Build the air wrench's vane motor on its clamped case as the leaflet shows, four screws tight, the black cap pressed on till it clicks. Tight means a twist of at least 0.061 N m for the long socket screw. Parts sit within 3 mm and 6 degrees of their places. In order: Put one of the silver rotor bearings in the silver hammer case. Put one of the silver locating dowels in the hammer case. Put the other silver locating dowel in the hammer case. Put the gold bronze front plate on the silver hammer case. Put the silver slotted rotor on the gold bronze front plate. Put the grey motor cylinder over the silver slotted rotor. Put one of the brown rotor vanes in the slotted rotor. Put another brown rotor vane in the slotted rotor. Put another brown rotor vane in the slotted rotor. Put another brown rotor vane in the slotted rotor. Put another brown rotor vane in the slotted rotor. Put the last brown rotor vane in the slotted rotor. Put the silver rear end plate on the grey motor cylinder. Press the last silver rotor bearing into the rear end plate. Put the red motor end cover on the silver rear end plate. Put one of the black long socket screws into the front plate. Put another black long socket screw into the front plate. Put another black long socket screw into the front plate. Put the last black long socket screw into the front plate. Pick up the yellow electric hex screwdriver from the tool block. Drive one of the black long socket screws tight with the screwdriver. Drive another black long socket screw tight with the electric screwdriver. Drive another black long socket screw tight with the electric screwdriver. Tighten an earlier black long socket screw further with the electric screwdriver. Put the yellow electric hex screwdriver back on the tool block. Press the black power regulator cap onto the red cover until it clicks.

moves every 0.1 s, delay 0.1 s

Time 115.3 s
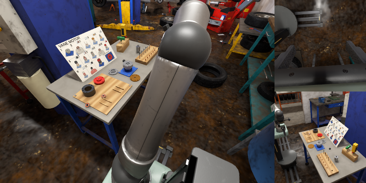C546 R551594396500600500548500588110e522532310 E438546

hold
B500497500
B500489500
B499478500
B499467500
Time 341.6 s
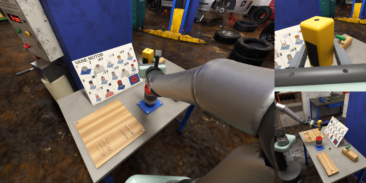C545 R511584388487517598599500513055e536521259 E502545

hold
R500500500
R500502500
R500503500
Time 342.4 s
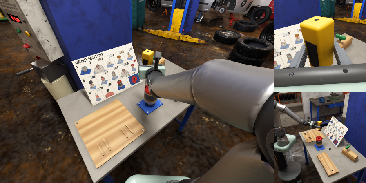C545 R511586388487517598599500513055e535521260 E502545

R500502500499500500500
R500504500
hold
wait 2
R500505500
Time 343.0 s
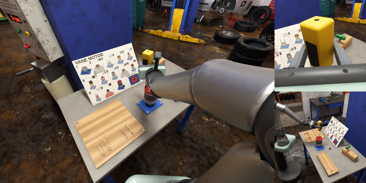C545 R511586388487517598599500513055e535521260 E502545

hold
hold
hold
R500505500
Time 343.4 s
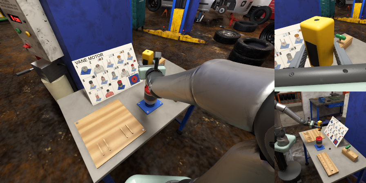C545 R511586388487517598599500513055e535521260 E502545

hold
hold
R500505500
hold
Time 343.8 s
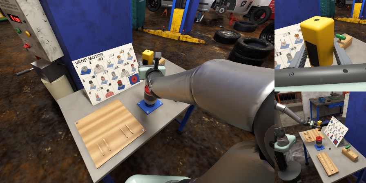C545 R511586388487517598599500513055e535521260 E502545

hold
R500506500
hold
hold
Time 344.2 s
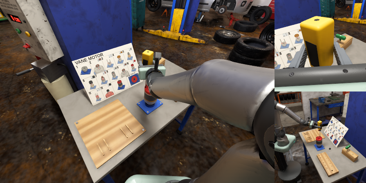C545 R511586388487517598599500513055e535521261 E502545

hold
hold
hold
hold
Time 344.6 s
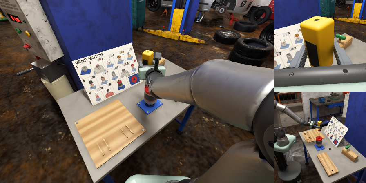C545 R511586388487517598599500513055e535521261 E502545

R500504500
R500503500499500500500
R500502500
hold
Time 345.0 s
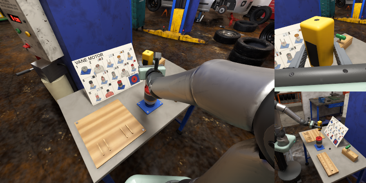C545 R511586388487517598599500513055e535521260 E502545

hold
hold
hold
hold
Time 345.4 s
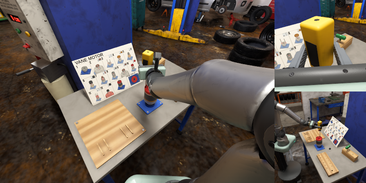C545 R511586388487517598599500513055e535521261 E502545

hold
hold
hold
R500494500
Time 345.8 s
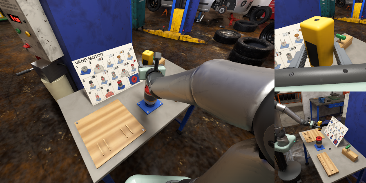C545 R511586388487517598599500513055e535521261 E502545

R501486500500500500500
R509484498
R519490497
R525495497
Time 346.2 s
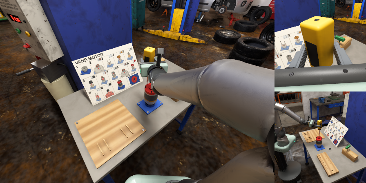C545 R515581387487517598599500513055e536521256 E502545

R527497497
R528499497
R525501498
R516506498
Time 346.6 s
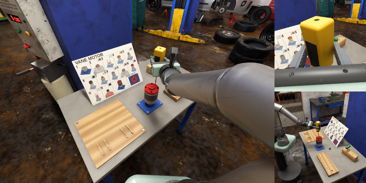C545 R527581386487517598599500513055e538521253 E502545

R506510499
R501506500
hold
R500499500
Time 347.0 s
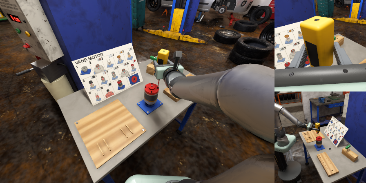C545 R528584386487517598599500513055e538521255 E502545

hold
R500500500
R500501500
R500502500
R500503500
R500504500
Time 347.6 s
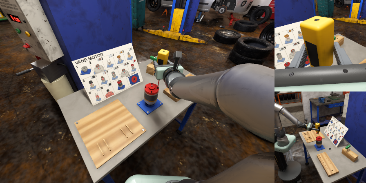C545 R528585386487517598599500513055e538521256 E502545

hold
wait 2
R500502500
R500504500499500500500
hold
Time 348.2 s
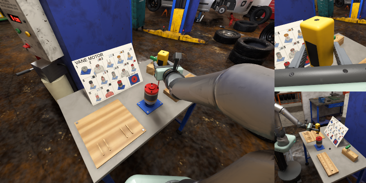C545 R528586386487517598599500513055e538521256 E502545

R500505500
hold
hold
hold
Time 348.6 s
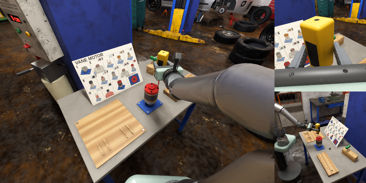C545 R528586386487517598599500513055e538521256 E502545

hold
R500505500
hold
hold
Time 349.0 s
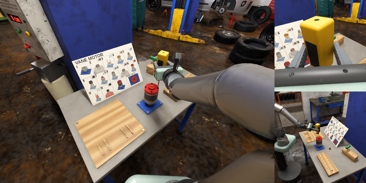C545 R528586386487517598599500513055e538521257 E502545

R500505500
hold
hold
R500505500
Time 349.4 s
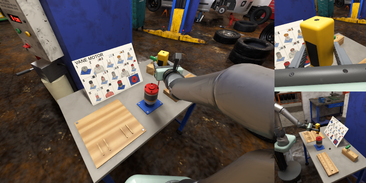C545 R528586386487517598599500513055e538521257 E502545

hold
hold
R500505500
hold
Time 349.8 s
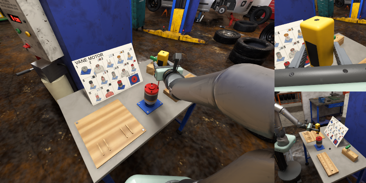C545 R528586386487517598599500513055e538521257 E502545

hold
R500504500500500500500
R500502500
hold
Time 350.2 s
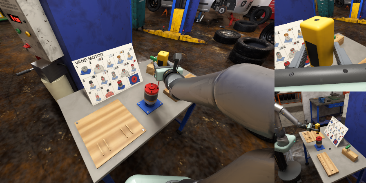C545 R528586386487517598599500513055e538521257 E502545

hold
hold
hold
hold
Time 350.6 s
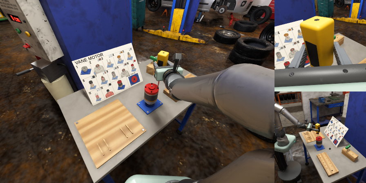C545 R528586386487517598599500513055e538521257 E502545

hold
hold
hold
hold
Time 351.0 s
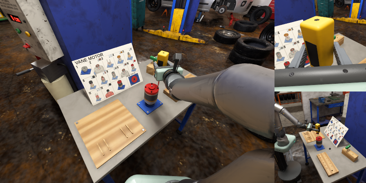C545 R528586386487517598599500513055e538521257 E502545

hold
hold
hold
hold
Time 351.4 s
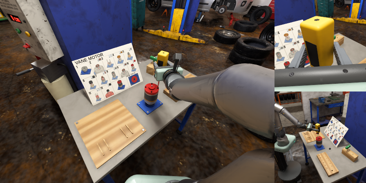C545 R528586386487517598599500513055e538521257 E502545

hold
hold
hold
hold
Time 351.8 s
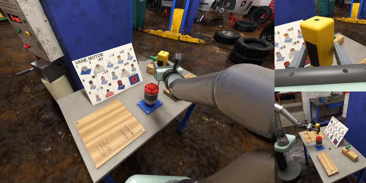C545 R528586386487517598599500513055e538521257 E502545

hold
hold
hold
hold
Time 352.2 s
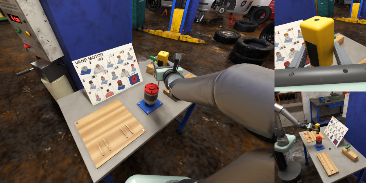C545 R528586386487517598599500513055e538521257 E502545

hold
hold
hold
hold
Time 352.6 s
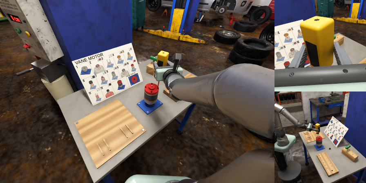C545 R528586386487517598599500513055e538521257 E502545

hold
hold
hold
hold
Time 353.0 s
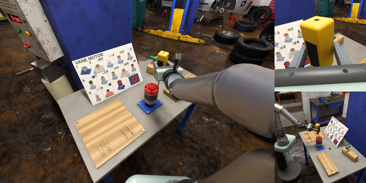C545 R528586386487517598599500513055e538521257 E502545

hold
hold
hold
hold
